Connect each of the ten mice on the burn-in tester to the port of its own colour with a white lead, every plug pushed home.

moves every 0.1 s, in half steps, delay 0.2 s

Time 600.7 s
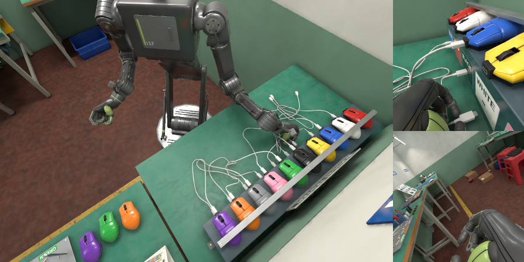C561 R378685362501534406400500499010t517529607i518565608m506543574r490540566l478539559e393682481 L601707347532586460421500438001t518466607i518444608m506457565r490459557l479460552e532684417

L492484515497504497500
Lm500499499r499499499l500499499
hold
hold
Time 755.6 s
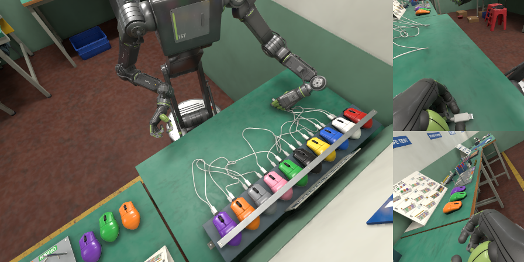C561 R455686348548534419414500449009t518529606i518564607m506543574r490540566l478539560e395679446 L595712410470587540580500560004t518467607i518440608m506456574r490459566l479461560e589665463

Lt501493496i502508496m500500498r500500498l500500498
Lt501487493i502512493m500500497r500500497
Lt501486493i503513492m500500497l501500497
Lm500500497r500500497l501499497
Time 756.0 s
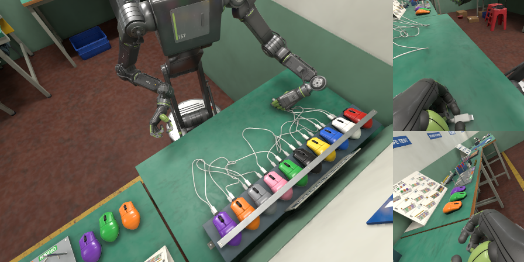C561 R455686348548534419414500449009t518529606i518564607m506543574r490540566l478539560e395680446 L595712410470587540580500560003t518467606i518442608m506456574r490459566l479461559e589665463

Lm500500497r500500497
Lm500500497l500500498
Lm500500497r499500497l500500498
hold
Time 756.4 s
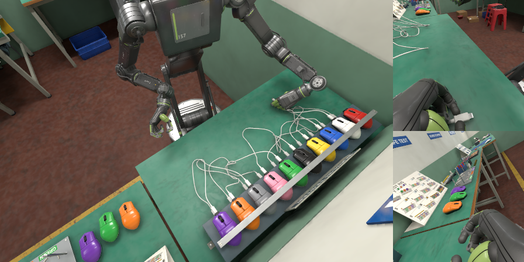C561 R455686348548534419414500449009t518529606i518564607m506543574r490540566l478539560e395679446 L595712410470587540580500560002t518466606i518442608m506456570r491459562l479460555e589665463

Li503514492m500500497r500499497l500499498
hold
Lt501486492m500500497r500499498l500499498
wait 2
Lm500499499r500499499l500499499
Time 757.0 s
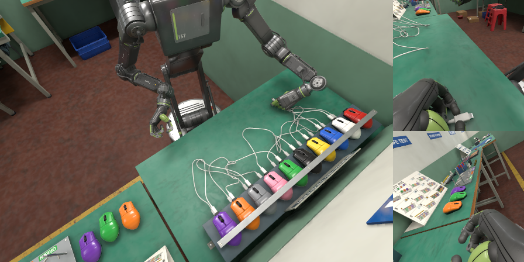C561 R455686348548534419414500449009t518529606i518564607m506543574r490540566l478539560e395679446 L595712410470587540580500560002t518466606i518442608m506456564r490459557l478459552e589665463

hold
hold
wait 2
L499488501e507494507
L499472501500498500500e518486516
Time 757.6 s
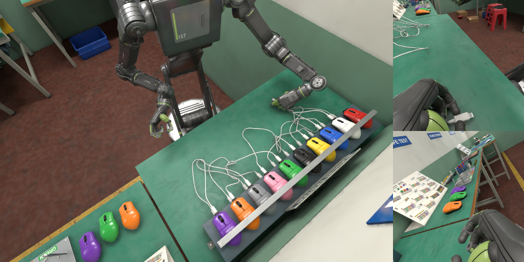C561 R455686348548534419414500449009t518529606i518564607m506543574r490540566l478539560e395679446 L595712410470587540580500560002t519466606i518442608m506455563r490458556l478458551e589665463

L502450507500486500500t500490495i502511494r499499499e525482541
L502436513500470500500t500494497i502507496e531476568
L505434518500452500500t500493497i502508496e528474589
L508442521500440500500t500491496i502509495e514482598
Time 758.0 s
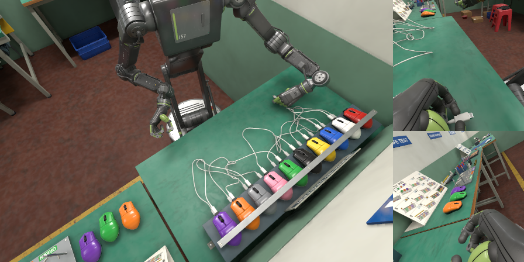C561 R455686348548534419414500449009t518529606i518564607m506543574r490540566l478539560e395680446 L595706410468587539577500563002t518466606i518442608m506455563r490458556l478458551e592663468

L515454516500436500500t500490495i501510494
L520464510500434500500t500489494i501512493
L523470507500434500500t500493497i501508496
L524474506500436500500
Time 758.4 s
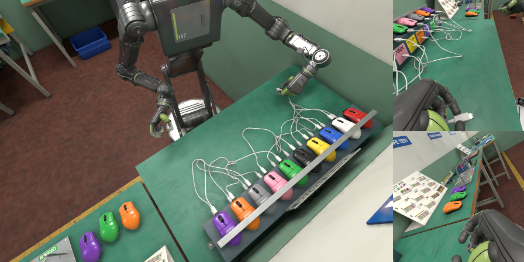C561 R455686348548534419414500449009t518529606i518564607m506543574r490540566l478539560e395679446 L597693413454587520540500592002t518466606i518442608m506455563r490457556l478458551e595659488

L523474504500436500500t501491496i502509495
L521474503500434500500t501490495i502511494
L521476503499434499500t501491496i502509495
L523476504499436499500t501490495i502511494e458518538
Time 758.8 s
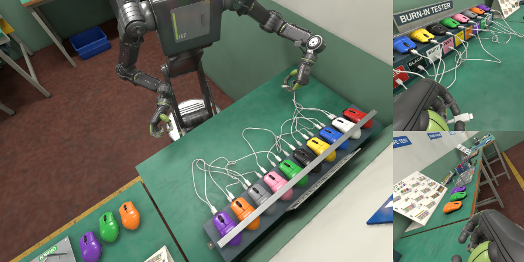C561 R455686348548534419414500449009t518529606i518564607m506543574r490540566l478539560e395679446 L602688414450587496491500600002t518466606i518442608m506455563r490457556l478458551e590659503

L524478500500436500500t501489494i502512493e462520525
L527482497500436500500t502487493i503513492e467520513
L529486491500436500500t502486492i503514491e472524502
L532490488500434500500e475528486
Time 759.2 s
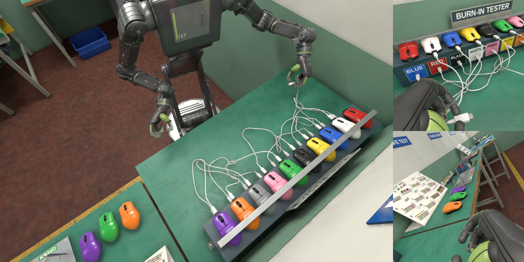C561 R455686348548534419414500449009t518529606i518564607m506543574r490540566l478539560e395679446 L608683413458587472445500583002t518466606i518442609m506455563r490457556l478458551e582662511

L535492485501436499500e480532471
L537494485501436499500t501487494i502513492e476544449
L539494484500434500500t501486493i502514491e475546435
L537494482500434500500
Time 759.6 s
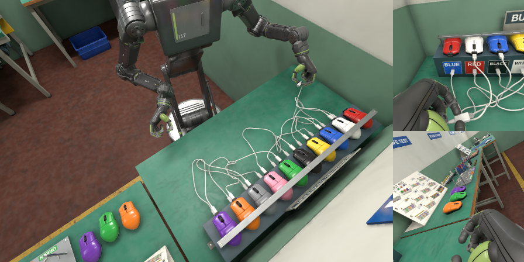C561 R455686348548534419414500449009t518529606i518564607m506543574r490540566l478539560e395679446 L617681410476587456412500548002t518466606i519442609m506455563r490457556l478458551e576668509

L540494479501436499500
L544498475501434499500
L551502467500434497500
L556506459500436497500
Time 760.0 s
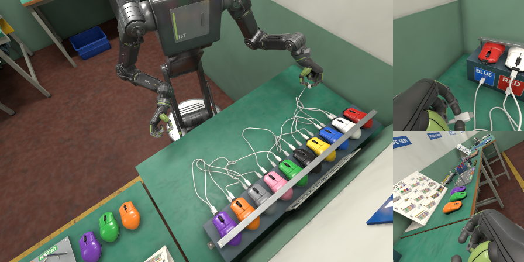C561 R455686348548534419414500449009t518529606i518564607m506543574r490540566l478539560e395679446 L627680406500586449400500500002t518466606i520442609m506455563r490457556l478458551e572677494

L558510450497442497500
L558512444497450497500e510484399
L552516445497464497500e514476416
L544516451497476497500e512476433
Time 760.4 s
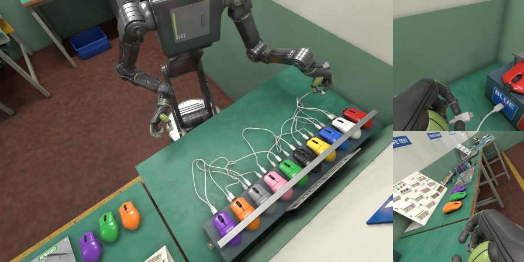C561 R455686348548534419414500449009t518529606i518564607m506543574r490540566l478539560e395679446 L638682398521586453409499459002t518466606i520442609m506455563r490457556l478458551e572679470

L532514461
L521510473
L509504487500500500500t502488494i501513492
Lt502492496i501509495
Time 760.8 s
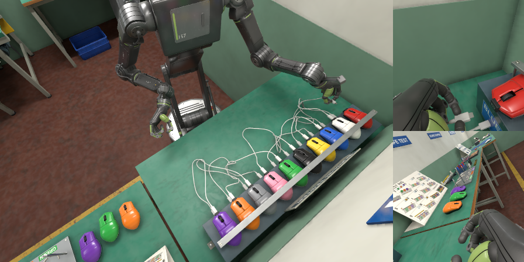C561 R455686348548534419414500449009t518529606i518564607m506543574r490540566l478539560e395679446 L649686386531585456419499442002t518466607i520442609m506455563r490457556l478458551e575674455

Lt501494497i499507495
Li496507495
hold
Li501506497
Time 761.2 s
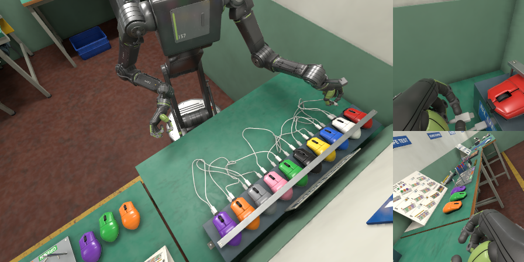C561 R455686348548534419414500449009t518529606i518564607m506543574r490540566l478539560e395679446 L650686385531585456419499442002t519466607i520443608m506455563r490457556l478458551e575673453

hold
hold
hold
hold
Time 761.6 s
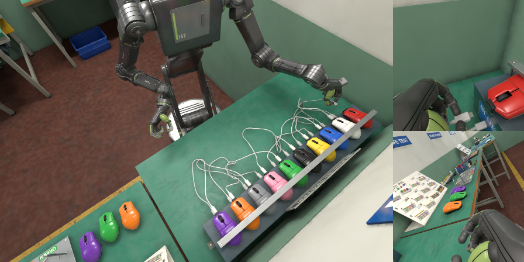C561 R455686348548534419414500449009t518529606i518564607m506543574r490540566l478539560e395679446 L650686385531585456419499442002t519466607i519443608m506455563r490457556l478458551e575673453

hold
hold
L511496488510502498500
L523492478520504496500
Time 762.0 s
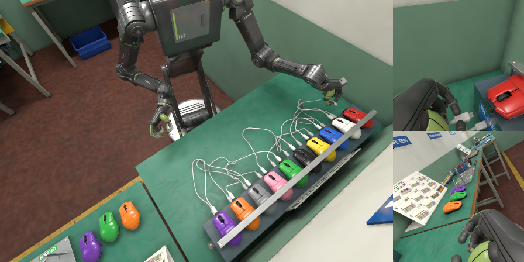C561 R455686348548534419414500449009t518529606i518564607m506543574r490540566l478539560e395679446 L650686385531585456419499442002t519466607i519443608m506455563r490457556l478458551e575673453

L523492475515502498500
L515496481
L508496488
L504496496
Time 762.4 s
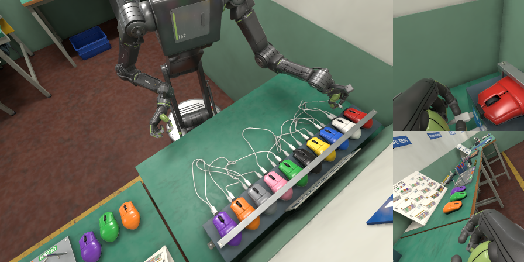C561 R455686348548534419414500449009t518529606i518564607m506543574r490540566l478539560e395679446 L654686382531588464418506443002t519466607i519443608m506455563r490457556l478458551e578668448

L503496497
L503498494
L503498494t501492496i500507496
Lt502491496i501509495
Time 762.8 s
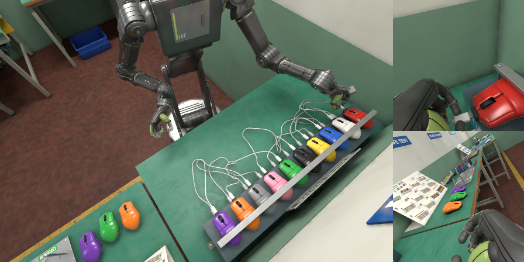C561 R455686348548534419414500449009t518529606i518564607m506543574r490540566l478539560e395679446 L656686380531588464418506443002t519466606i519443608m506455563r490457556l478458551e579667445

Lt502489495i501510494
Lt503488494i502511494
Lt503484491i503515491r500500501
L499498499497494503500t504475484i505522484m500500501l501501501
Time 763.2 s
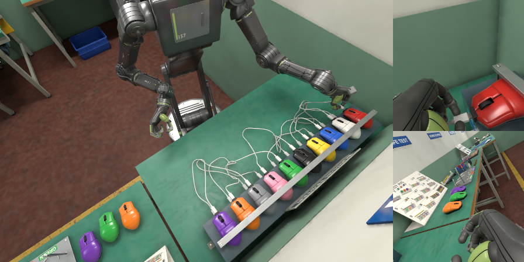C561 R455686348548534419414500449009t518529606i518564607m506543574r490540566l478539560e395679446 L656686379531588464418506443003t518466606i518443608m506455563r490457556l478458551e579666445

L498498496495486506500t505471479i507526478
L501498493495484506500t505470478i507527477
L504498487497482503500m500500499r500500499l500499500
L506498484500484500500
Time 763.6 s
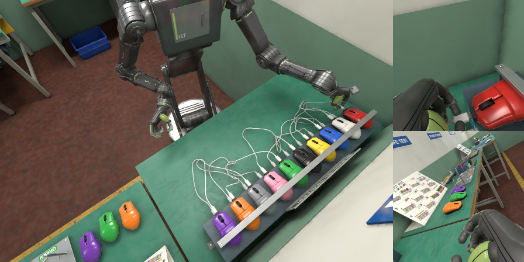C561 R455686348548534419414500449009t518529606i518564607m506543574r490540566l478539560e395679446 L656686379531588464421503439002t518466606i519443608m506455563r490457557l478459551e579666443

L508498483499488499500
L509498481499492499500
hold
L505498491500502500500t506472479
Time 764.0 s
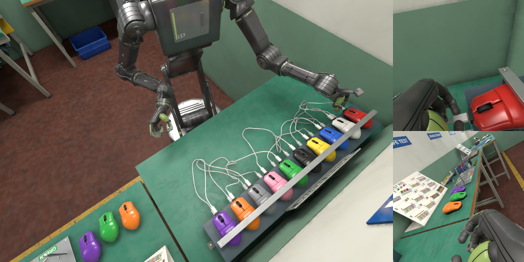C561 R455686348548534419414500449009t518529606i518564607m506543574r490540566l478539560e395679446 L656685378534588467428502430002t517465606i518441609m506455563r490457556l478458551e578662438

L503498497
hold
hold
L499498499
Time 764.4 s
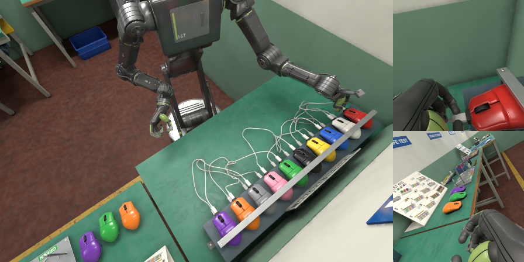C561 R455686348548534419414500449009t518529606i518564607m506543574r490540566l478539560e395679446 L656685377534588468429502430001t516464606i518441609m506455563r490457556l478458551e578661437

L499498501t505478486i506524483
Lt502492496i502510495
Lt500501500i500499500
L497498500t500503500i500497500
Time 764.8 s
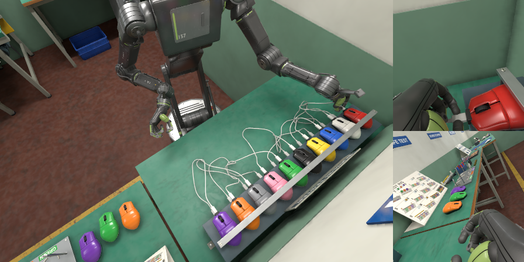C561 R455686348548534419414500449009t518529606i518564607m506543574r490540566l478539560e395679446 L656685377534588467429502430001t516464606i518441610m506455563r490457556l478458551e578662437

Lt500505500i499494500
Lt501510501i499491499m500501505r500500503l501502503
Lt501506500i499494498m500501506r500501504l500501503
Li500498498m500500506r500502507l501502505
L497498503500502500500t501500500i500501499m500500506r500501504l500501502
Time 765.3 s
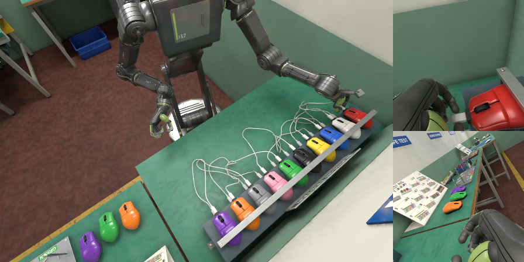C561 R455686347548534419414500449009t518529606i518564607m506543574r490540566l478539560e395679446 L656685377534588467429502430009t516469606i517435609m506456563r490457557l478458552e578662437

L495502509499506501500m500500506r500499503l500500502
L492504517499512501500r500500502l500500502
L490504520499514501500r500500502
L491504519499514501500
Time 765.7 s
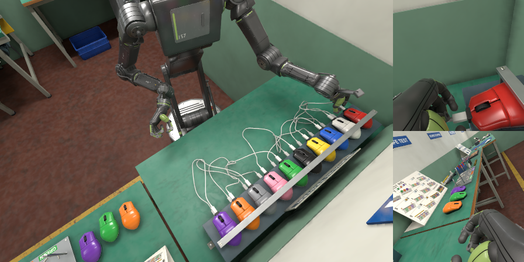C561 R455686348548534419414500449009t518529606i518564607m506543574r490540566l478539560e395679446 L656686378533588466427501431013t517473606i517433607m506456572r490459563l478460556e578663438

L493502510r500500502l500500501
Lr500501501
Lr500501501l501500501
L499496501r500501501
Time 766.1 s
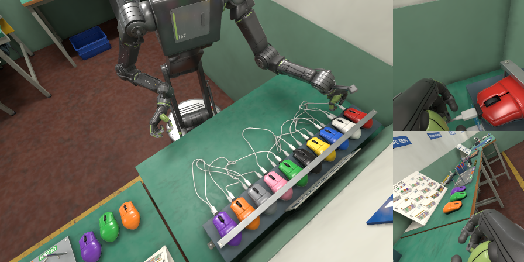C561 R455686348548534419414500449009t518529606i518564607m506543574r490540566l478539560e395679446 L654687381529588463421500438013t517473606i517433608m506456574r490459565l478460558e578667444

L497494503499502499500l501501501
L496488504t500497499i500503499m500500499r500500499
L493482510500500500500t500499500i500501500m500500501r500499500
L487472521t501494498i501505498m500500499r500500499l500500499
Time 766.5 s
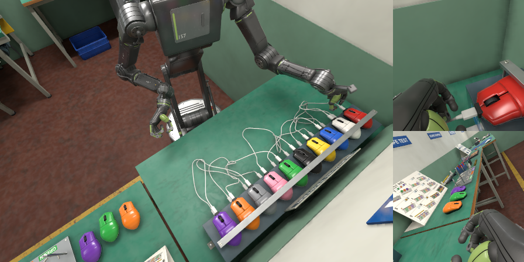C561 R455686348548534419414500449009t518529606i518564607m506543574r490540566l478539560e395679446 L654687381529588462421500439013t517472606i517433608m506456574r490460566l479461559e578667445

L476466532t500501500i500500501m500500501r500500501l500500501
L467468546t501495498i501505498m500500499r500500499l500500499e498520536
L462472552t500503501i500499501m500500501r500500501l500500501e497522543
L467478546t500501501
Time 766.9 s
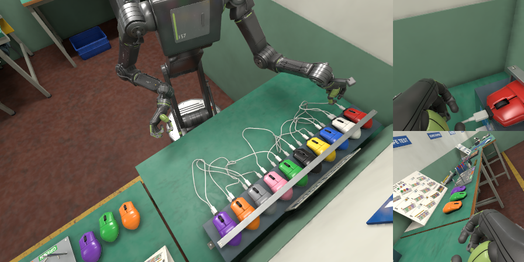C561 R455686348548534419414500449009t518529606i518564607m506543574r490540566l478539560e395679446 L650681386529588462421500439008t518469605i518436607m506456574r490460566l479461559e577669448

L476482535
L487490518
L495496506
hold
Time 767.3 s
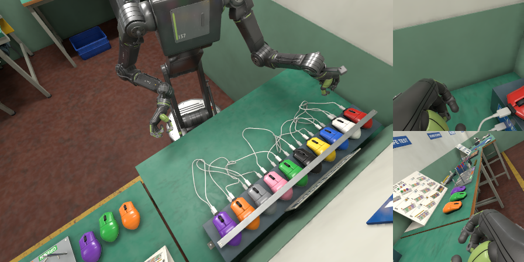C561 R455686348548534419414500449009t518529606i518564607m506543574r490540566l478539560e395680446 L644677395529588462421500439009t518470606i518436607m506456574r490460567l478461560e576673456

hold
L466502496
L432504492499502499500
L417506490
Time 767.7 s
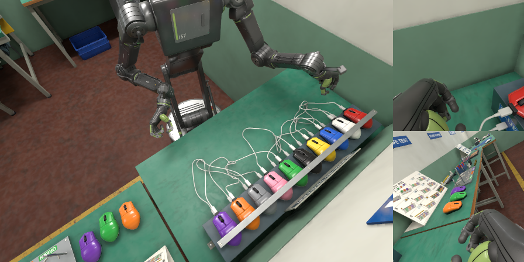C561 R455686348548534419414500449009t518529606i518564607m506543574r490540566l478539560e395680446 L643677395529588463421500439009t518470606i518436607m506456574r490460567l478461560e576674456

L419506492499502499500e464520508
L420508493497502500500e465518509
L422508492497502500500e453522501
L422508492499502499500e449522497
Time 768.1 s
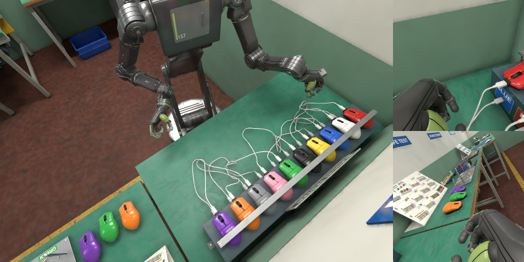C561 R455686348548534419414500449009t518529606i518564607m506543574r490540566l478539560e395679446 L626679393529587461420500440009t518470606i518436607m506456574r490460567l478461560e568678457

L426508493499502499500
L455502497
L486500498
L500500500
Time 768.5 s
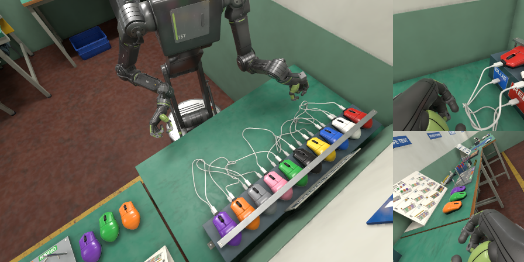C561 R455686348548534419414500449009t518529606i518564607m506543574r490540566l478539560e395680446 L611681391530586460419500441009t518470606i518436607m506456574r490460567l478461560e558683457

hold
hold
hold
hold
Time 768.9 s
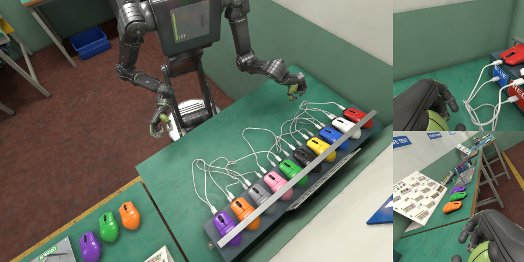C561 R455686348548534419414500449009t518529606i518564607m506543574r490540566l478539560e395680446 L609681391529587459419500441010t518470606i518436607m506456574r490460567l478461560e557683457

L501498501
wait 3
L485492502496506499500t499503500i499497500
L469486505493512496500t499506500i499494500
L451480507488518495500t499507501i499493500
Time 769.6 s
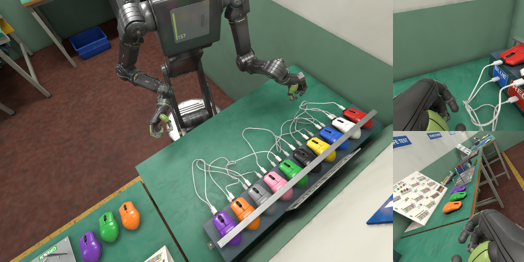C561 R455686348548534419414500449009t518529606i518564607m506543574r490540566l478539560e395680446 L609681391529586459419500442010t518470606i518436608m506456574r490460567l478461560e557683457

L441476509487522494500t499505500
L437474508484524494500t499507500i499494500
L438474506484524494500i499495500e484508548
L438476506484524494500t499508503i499492503e489506549
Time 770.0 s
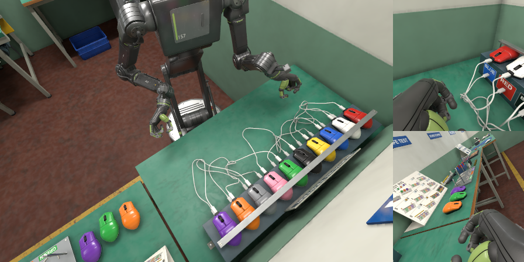C561 R455686348548534419414500449009t518529606i518564607m506543574r490540566l478539560e395680446 L598677392526581448411499454020t516477607i517428608m506456574r490460567l478461560e553685464

L441476506484524494500
L449480506488520495500t499506505i499494506
L463484505491514495500
L480492501494508497500t500503504
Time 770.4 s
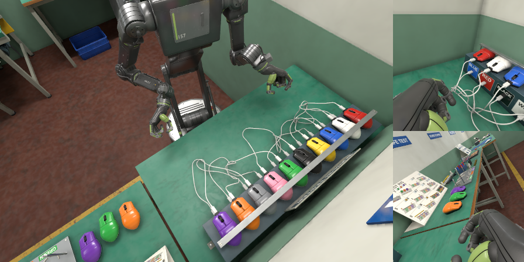C561 R455686348548534419414500449009t518529606i518564607m506543574r490540566l478539560e395679446 L584671393520573434404499471033t515486609i516420610m506456574r490460567l478461560e549687474

hold
hold
hold
L501498501
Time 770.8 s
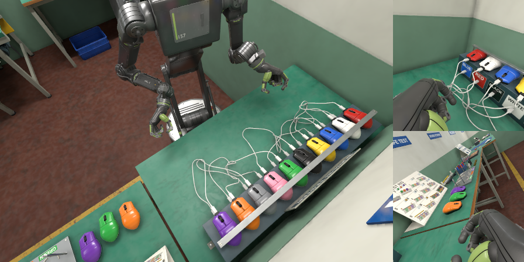C561 R455686348548534419414500449009t518529606i518564607m506543574r490540566l478539560e395679446 L580670393517570431403500476038t515489613i515417614m506456574r490460567l478461560e548687478

hold
hold
hold
hold
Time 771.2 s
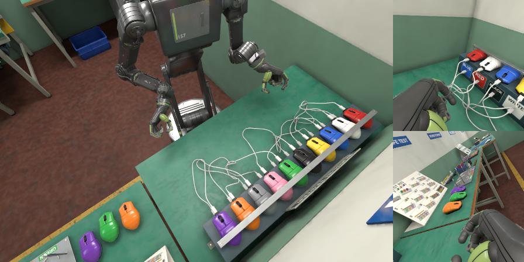C561 R455686348548534419414500449009t518529606i518564607m506543574r490540566l478539560e395679446 L580670393517570431403500475037t515489614i515417614m506456574r490460567l478461560e548687478

hold
hold
hold
hold
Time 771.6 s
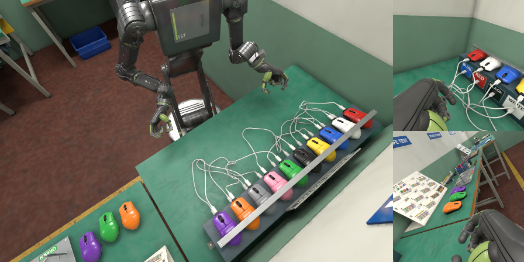C561 R455686348548534419414500449009t518529606i518564607m506543574r490540566l478539560e395679446 L580670393517570431403500475037t515489614i515417614m506456574r490460567l478461560e548687478

done
